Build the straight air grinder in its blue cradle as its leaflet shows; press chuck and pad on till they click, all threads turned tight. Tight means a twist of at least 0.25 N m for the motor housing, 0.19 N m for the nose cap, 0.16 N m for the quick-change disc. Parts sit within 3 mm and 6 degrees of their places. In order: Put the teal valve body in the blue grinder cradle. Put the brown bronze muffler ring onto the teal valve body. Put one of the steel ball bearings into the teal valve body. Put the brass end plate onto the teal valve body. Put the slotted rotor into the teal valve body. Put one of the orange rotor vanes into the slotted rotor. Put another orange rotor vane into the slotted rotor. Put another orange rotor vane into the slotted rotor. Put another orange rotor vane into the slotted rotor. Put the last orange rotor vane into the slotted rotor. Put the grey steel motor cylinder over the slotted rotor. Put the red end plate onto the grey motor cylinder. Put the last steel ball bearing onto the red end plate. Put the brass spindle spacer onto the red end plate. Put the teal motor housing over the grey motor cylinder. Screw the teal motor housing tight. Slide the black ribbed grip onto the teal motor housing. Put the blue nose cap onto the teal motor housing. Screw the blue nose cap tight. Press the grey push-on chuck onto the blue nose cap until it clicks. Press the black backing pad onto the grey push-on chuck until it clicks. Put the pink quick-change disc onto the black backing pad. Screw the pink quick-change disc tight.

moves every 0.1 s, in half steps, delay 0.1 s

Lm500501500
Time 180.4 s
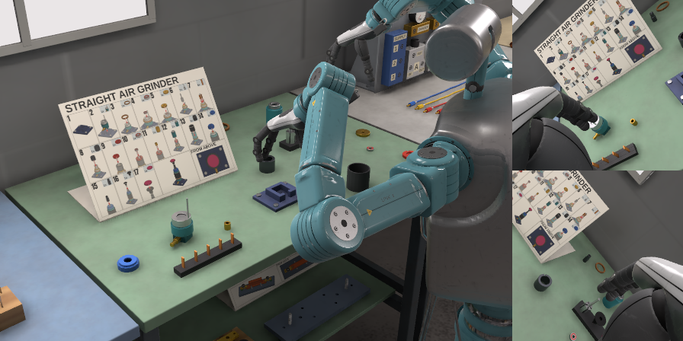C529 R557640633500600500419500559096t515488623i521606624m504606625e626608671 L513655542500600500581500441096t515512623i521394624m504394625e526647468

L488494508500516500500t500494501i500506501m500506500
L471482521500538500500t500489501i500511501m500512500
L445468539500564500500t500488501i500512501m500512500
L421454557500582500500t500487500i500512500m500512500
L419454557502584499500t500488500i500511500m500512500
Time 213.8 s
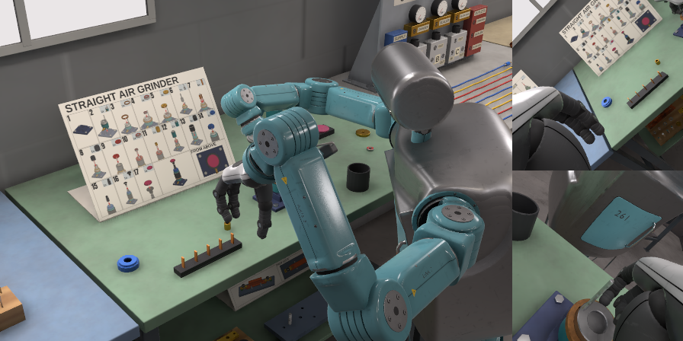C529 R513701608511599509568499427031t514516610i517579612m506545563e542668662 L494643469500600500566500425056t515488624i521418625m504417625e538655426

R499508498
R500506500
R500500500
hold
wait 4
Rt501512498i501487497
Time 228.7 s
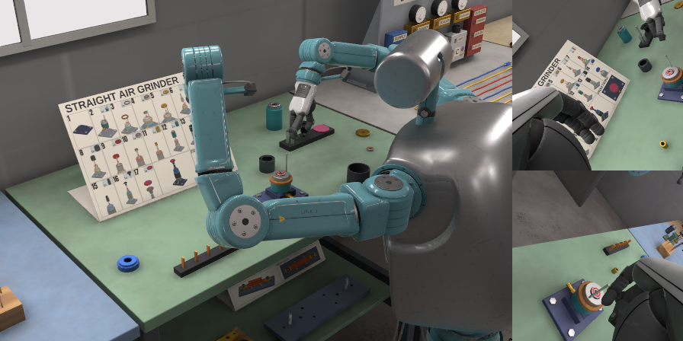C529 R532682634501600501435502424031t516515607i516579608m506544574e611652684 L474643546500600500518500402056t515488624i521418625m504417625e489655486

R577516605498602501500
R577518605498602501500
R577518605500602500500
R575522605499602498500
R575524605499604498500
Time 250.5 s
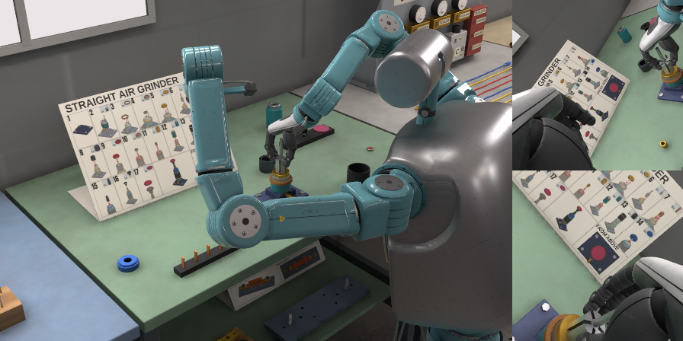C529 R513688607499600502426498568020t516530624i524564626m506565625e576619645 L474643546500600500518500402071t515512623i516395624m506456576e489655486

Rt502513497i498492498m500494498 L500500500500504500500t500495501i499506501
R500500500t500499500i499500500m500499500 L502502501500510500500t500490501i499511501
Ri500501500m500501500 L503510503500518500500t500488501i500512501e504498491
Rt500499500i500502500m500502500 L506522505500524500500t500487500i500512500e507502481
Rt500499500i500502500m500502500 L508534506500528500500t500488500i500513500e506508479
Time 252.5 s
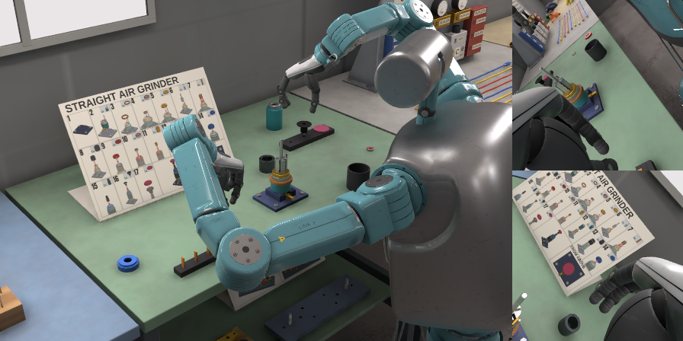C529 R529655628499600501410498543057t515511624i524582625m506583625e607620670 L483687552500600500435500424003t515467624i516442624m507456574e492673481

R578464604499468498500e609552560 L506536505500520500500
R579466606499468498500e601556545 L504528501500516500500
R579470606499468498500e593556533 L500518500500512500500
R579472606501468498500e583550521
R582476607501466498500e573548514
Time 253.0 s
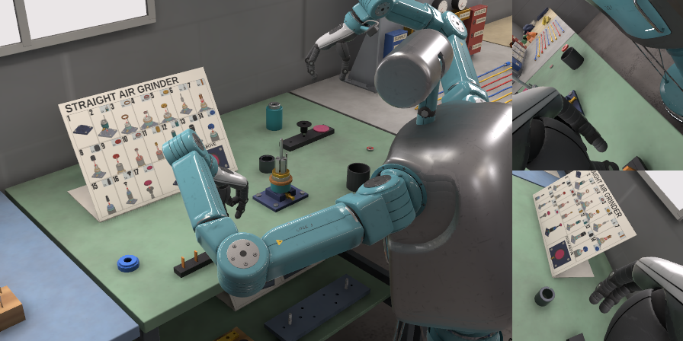C529 R549646655499600500401499515057t515511624i524582625m506583625e634634681 L484695553500600500424501435007t515469625i515438626m507456575e491676483

R582478607501464498500e560540507
R572488596501464498500
R555498575501466498500
R535506548501476498500
R514504521
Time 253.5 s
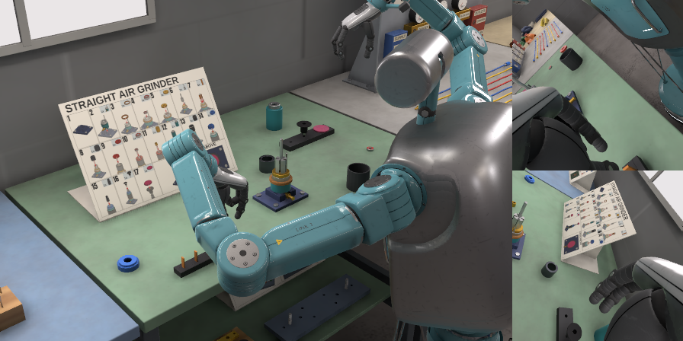C529 R567643679500600500401500485057t515511624i524582625m506583625e644642683 L484695553500600500424500435007t515469625i515438626m507456575e491676483

hold
R499498498500498500500
hold
R498500501500500500500
L500504500
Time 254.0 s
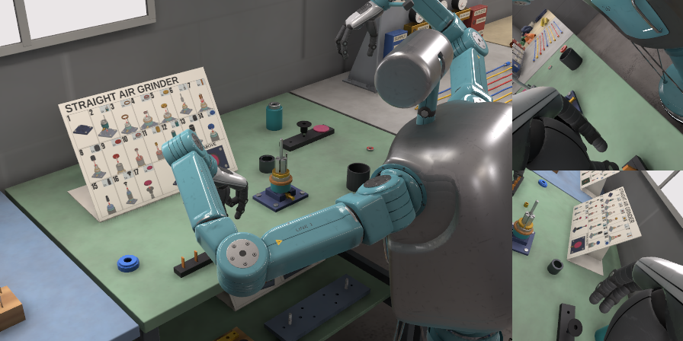C529 R568643681500600500402500482057t515511624i524582625m506583625e644642683 L484695553500600500424500435007t515469625i515438626m507456575e491676483

L500524500
L500544500
L500552500
L499548498
L499530498
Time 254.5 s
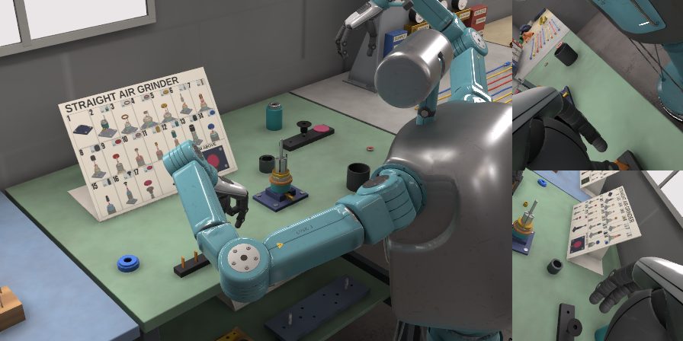C529 R568643681500600500402500482057t515511624i524582625m506583625e644642683 L484703553500600500424500435007t515469625i515438626m507456575e493679481

L500512500
hold
hold
hold
Lt500493500i501505500
hold
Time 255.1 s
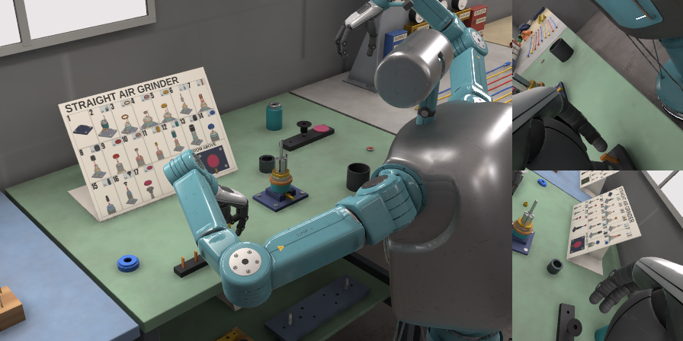C529 R568643681500600500402500482057t515511624i524582625m506583625e644642683 L484706553500600500424500435005t515468625i516439626m507456575e493679480

Lt500493500i500506500
Lt500494500i500506500
Lt500494500i501506500
Lt500496499i500504499
Lt501492497i502507497m500500498
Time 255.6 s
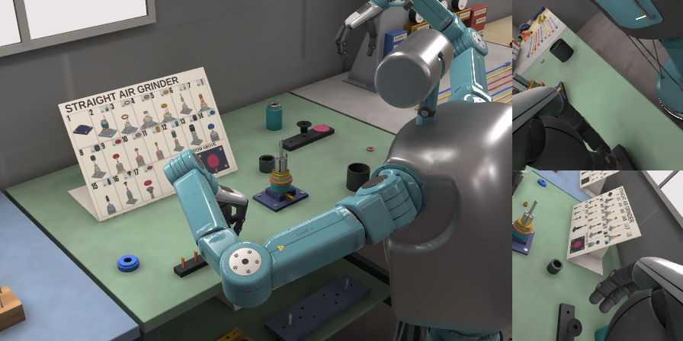C529 R568643681500600500402500482057t515511624i524582625m506583625e644642683 L484706553500600500424500435000t515460625i516445626m507456575e493679480

Lt501488495i502511495m500500497
L500494500t502485494i502510495m500500497
L500482500i501508496m500500497
L503466510m500500497
L508452529500502500500t502488496i502511496m500500497
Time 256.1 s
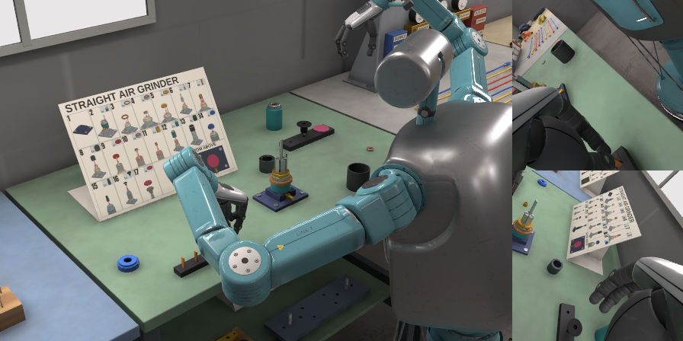C529 R568643681500600500402500482057t515511624i524582625m506583625e644642683 L484702554500600500424501435000t515458624i516446626m507456570e492678482

L514442554500506500500
L522440583501508498500i502512495m500500497
L530444602501508498500e470482605
L532448609501508498500m500500497e476474609
L535452611501508498500
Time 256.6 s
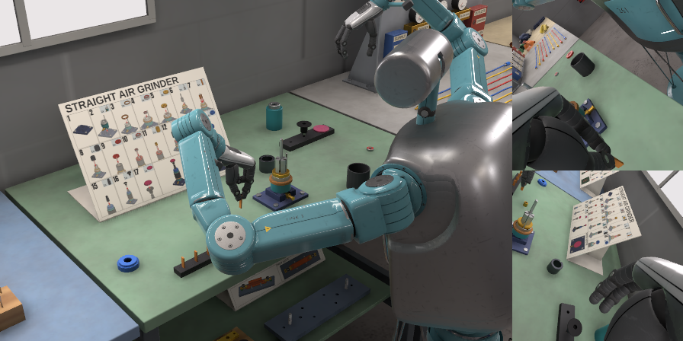C529 R568643681500600500402500482057t515511624i524582625m506583625e644642683 L490688575502600501420502440000t515459624i516446625m507456566e485674505

L535456611503508497500m500500497
L537458612504508499500
R502500499 L541460611504510499500
L544462608503510497500m500499499
L547466605503510497500
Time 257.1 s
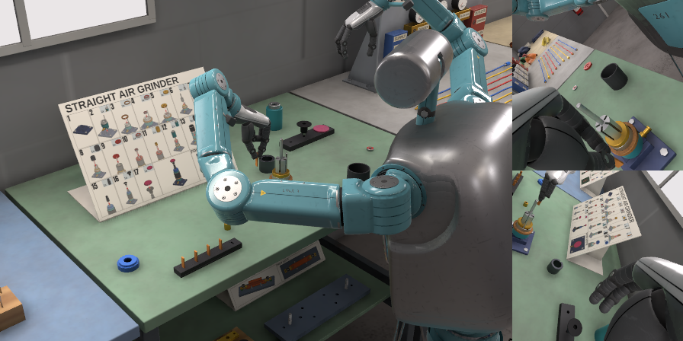C529 R568643681500600500402500482057t515511624i524582625m506583625e644643683 L500677604505600502415505447000t515459624i516446625m507456563e487666535

L551476581504508499500e528468575
L548490544504508499500
L539502505504506499500
L526512476501504498500
L514512471
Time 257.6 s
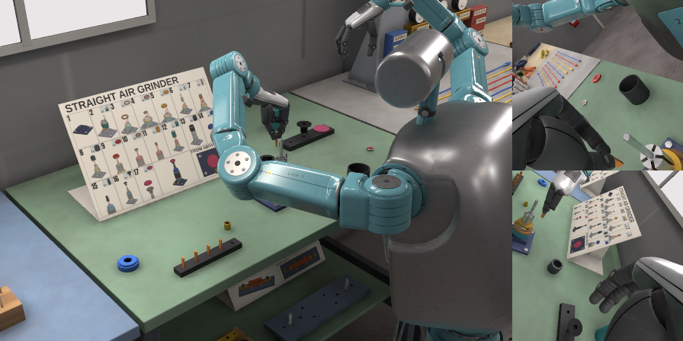C529 R568643681500600500402500482057t515511624i524582625m506583625e644643683 L511675613506600503412507453000t515459624i516446625m507455563e490664544

L507506481
hold
hold
hold
L499502498
L498504494
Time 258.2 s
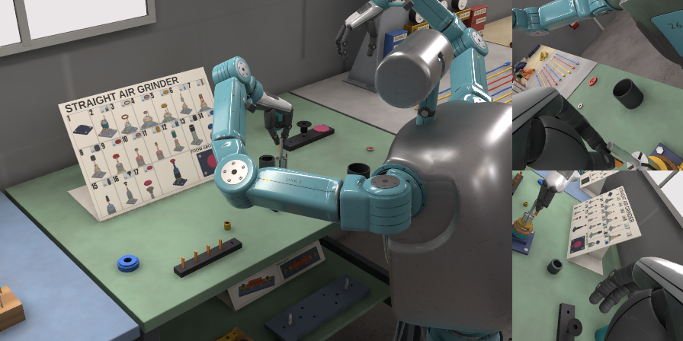C529 R568643681500600500402500482057t515511624i524582625m506583625e644643683 L512675611507600503412508453000t515459624i516446625m507455563e489666541

L496506493501502502500
L496506495
L499510498
L501512498
L500512500
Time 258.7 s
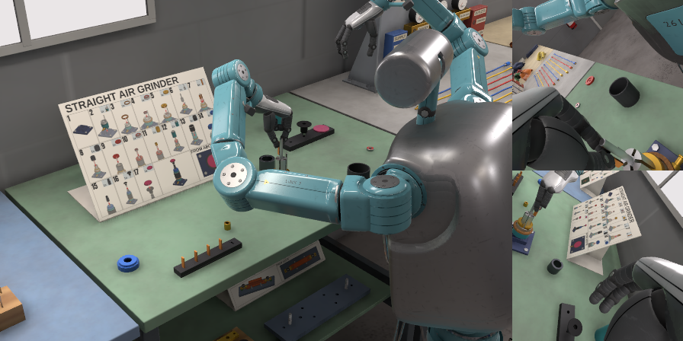C529 R568643681500600500402500482057t515511624i524582625m506583625e644643683 L512678610506600503411507454000t515459624i516446625m507455563e489668540

L500510500
hold
hold
hold
L500506500
L502512499
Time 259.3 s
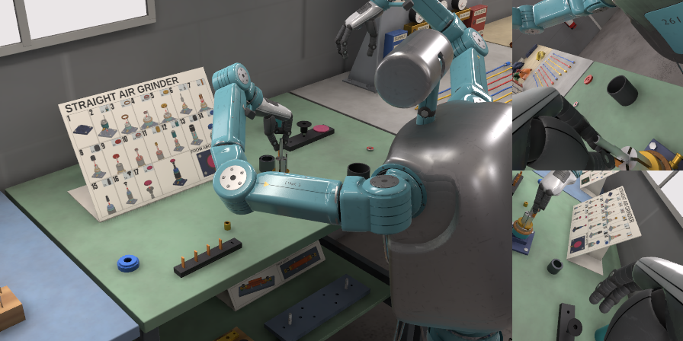C529 R568643681500600500402500482057t515511624i524582625m506583625e644642683 L512679610506600503411507454000t515459624i516446625m507455563e489669540

L501516498
L501516498
L499514498
L499510498
L500506500
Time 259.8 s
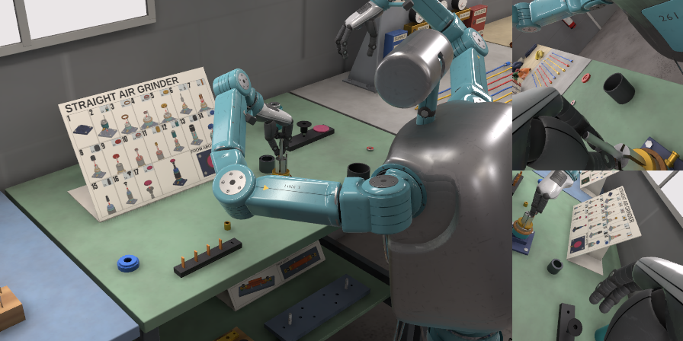C529 R568643681500600500402500482057t515511624i524582625m506583625e644643683 L512683609506600504411507454000t515459624i516446625m507455563e489671539

hold
hold
hold
L500500500t502494498i501506498
Lt500501500i500501500
Li500499500
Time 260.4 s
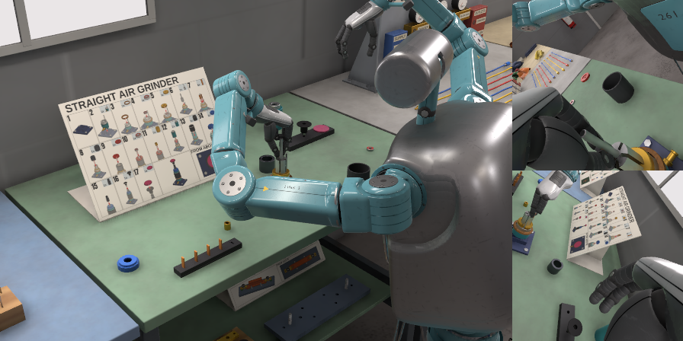C529 R568643681500600500402500482057t515511624i524582625m506583625e644643683 L512683609506600503411507454000t515459624i516446625m507455563e489671539

Lt500502500i500499500
L500500500t500502500i500498500
Lt500503500i500497500
Lt500509500i499492499m500502503
L499496502i498491499m500503505
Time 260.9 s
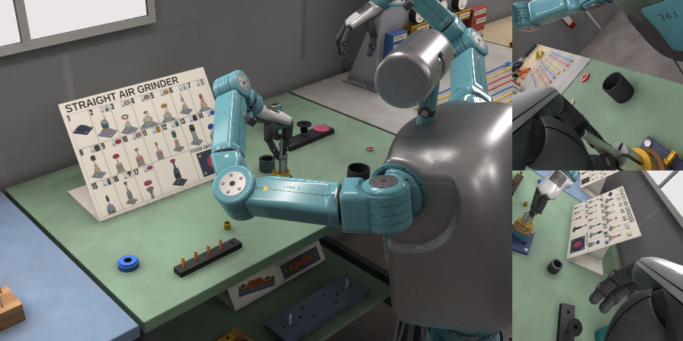C529 R568643681500600500402500482057t515511624i524582625m506583625e644643683 L512683609506600503411507454000t515462624i516443625m507455563e489671539

L494478516t500505500i498491500m500501507
L486456529498498501500i499494500
L471440523499496502500i500501501m500500503
L457438502499494502500i500504500m500500502
L444460458499490502500m499500502e486470467
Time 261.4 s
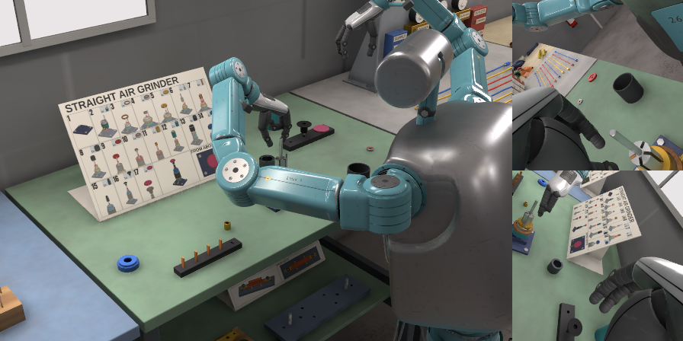C529 R568643681500600500402500482057t515511624i524582625m506583625e644642683 L508674613505600503412506452008t515469624i515434625m507457570e491662544

L438488418499490502500m499500502e471498423
L437512391499490502500i500501500m500500502
L443526383499490502500
L449536382499490502500m500499502e482520374
L452542381497492503500e492516373
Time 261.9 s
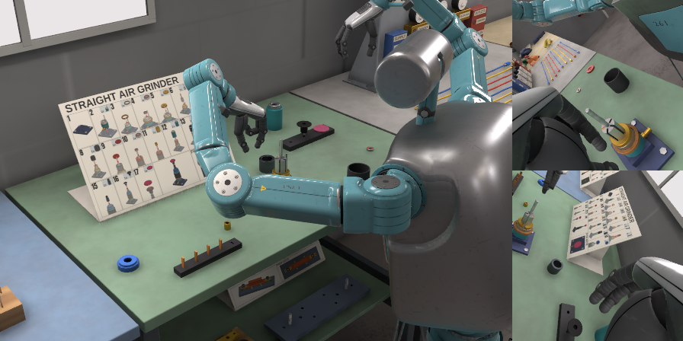C529 R568643681500600500402500482057t515511624i524582625m506583625e644643683 L492674590503600502417504444007t515469624i515437625m507457573e484666518

L455546382496492501500e504522380
L458552385496492501500e515526387
L460554385498492501500
L463556388498492501500
L469554409496492501500
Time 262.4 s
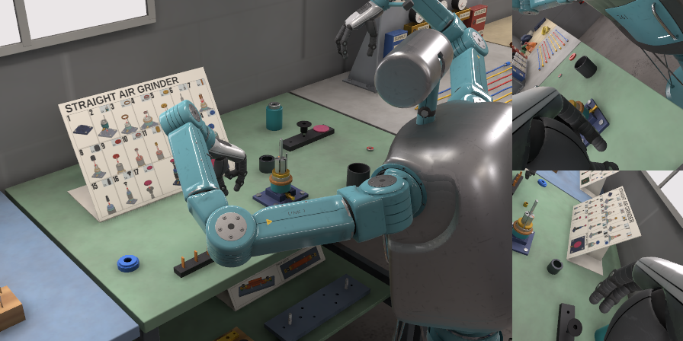C529 R568643681500600500402500482057t515511624i524582625m506583625e644642683 L481687559501600501421502438007t515469624i515437625m506457574e489671488

L477546436497494503500
L489528468
L497510488498498501500
hold
hold
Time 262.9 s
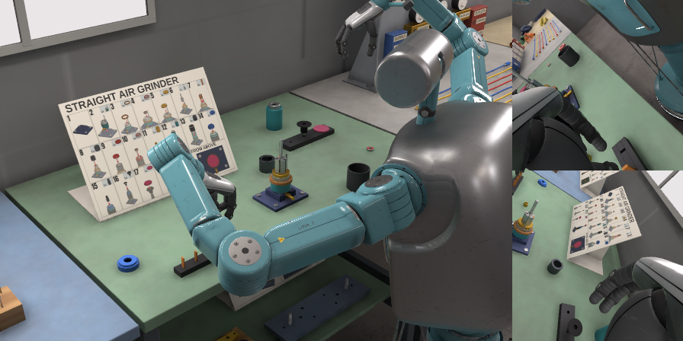C529 R568643681500600500402500482057t515511624i524582625m506583625e644642683 L477695547500600500424500435007t515469624i515437625m506457574e492673480

hold
L501524502
L501548502
L501556502502500499500
L498548501
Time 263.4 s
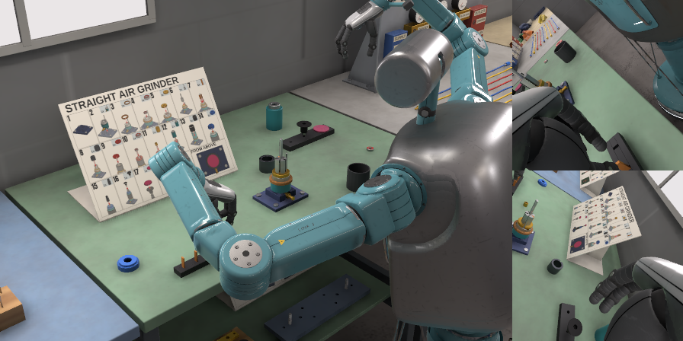C529 R568643681500600500402500482057t515511624i524582625m506583625e644642683 L478702548500600500424500435007t515469624i515437625m506457574e493675479

L500530500
hold
hold
hold
Lt500495500i500504500
hold
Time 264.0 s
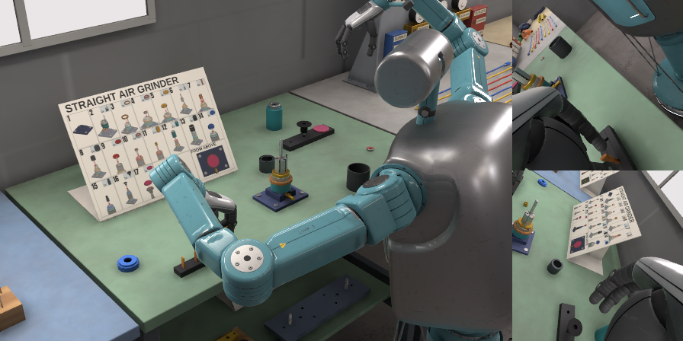C529 R568643681500600500402500482057t515511624i524582625m506583625e644642683 L478706548500600500424500435006t515468624i515438625m506457574e494676478

Lt500495500i500504500
Lt500495500i500505500
Lt500496500
Lt500496500i500505500
Lt500495500i501505500
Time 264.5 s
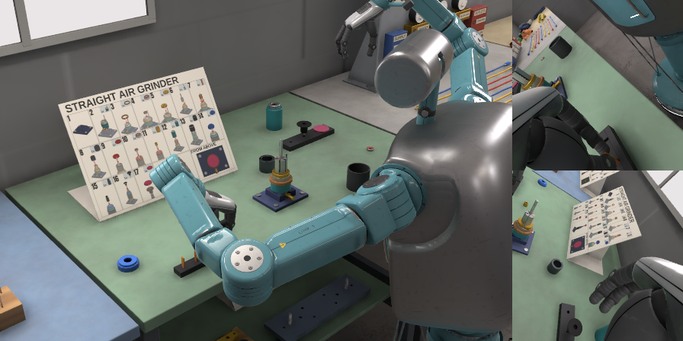C529 R568643681500600500402500482057t515511624i524582625m506583625e644642683 L478706548500600500424500435000t515461625i516445626m506457574e494676478

Lt500499499i500503499
Lt501495497i501506497m500500499
Lt501490496i502510496m500500497
L500494500t502488496i502510496
L500484500t501489496m500500497
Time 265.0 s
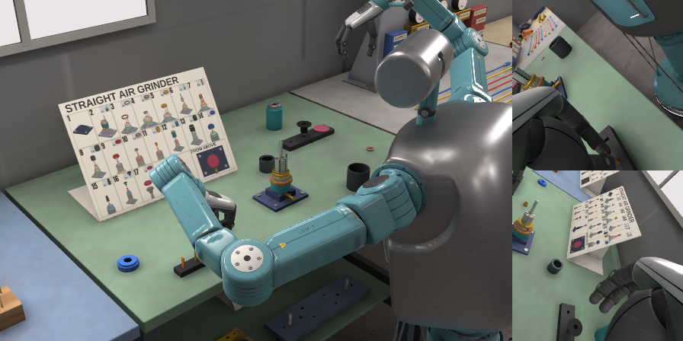C529 R568643681500600500402500482057t515511624i524582625m506583625e644642683 L478706548500600500424500435000t515460624i517447625m506456572e494676478

L503466510500492500500m500500497
L508448529499478498500m500500497e492482509
L519436557501466498500m500500497e488480516
L530434581503456497500
L538438599504454499500m500500497
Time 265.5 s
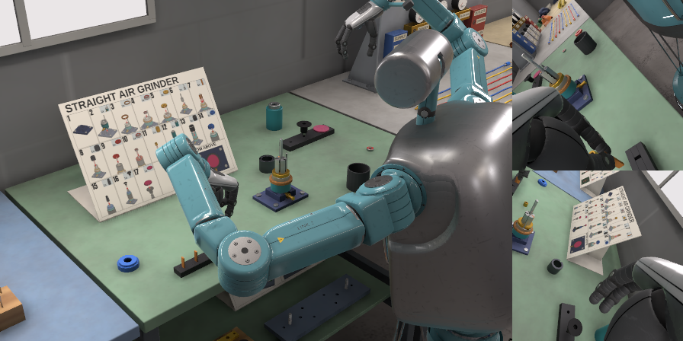C529 R568643681500600500402500482057t515511624i524582625m506583625e644643683 L481692558501600501440501420000t515459624i517447625m506456568e491672482

L542444607504454499500
L544450608504454499500t502490497m500500497
L547454609506452498500
L549458611506452498500
L553462610506452498500m500499498e485464586
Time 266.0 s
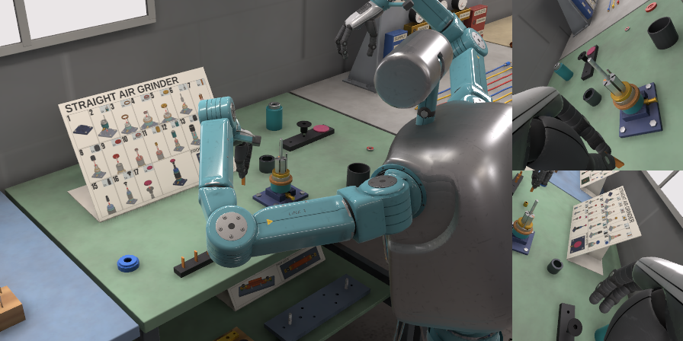C529 R568643681500600500402500482057t515511624i524582625m506583625e644643683 L493679587501600504479504402000t515459624i517447625m506456564e485668500

L558468604504452501500
L564476596504452501500
L563488571504460501500
L557504538504474501500
L539510512
